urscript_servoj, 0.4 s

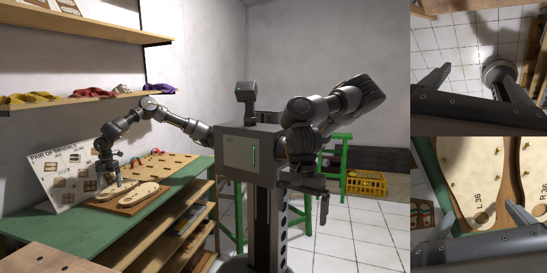R joints -50 146 21 77 -53 41 104, 578 -484 81, 0 1 -100, -39 92 1, 105. L joints -25 137 29 105 -72 38 134, 456 439 191, 0 0 -100, 0 -100 0, 110. Torso joints 614. Base. Camera 1096 707 568, -70 -68 -22, -69 72 -5
servoj([-0.8654, 2.5425, 0.3587, 1.3510, -0.9241, 0.7214, 1.8098]) # right
rq_move(12) # right
servoj([-0.4340, 2.3930, 0.4987, 1.8379, -1.2506, 0.6707, 2.3382]) # left
rq_move(0) # left
set_torso([0.614])
set_base([0.000, 0.000, 0.0000])

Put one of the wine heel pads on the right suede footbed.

servoj([-0.8366, 2.5185, 0.3453, 1.3938, -0.9339, 0.6999, 1.8045]) # right
rq_move(104) # right
servoj([-0.4322, 2.3926, 0.4994, 1.8404, -1.2511, 0.6704, 2.3400]) # left
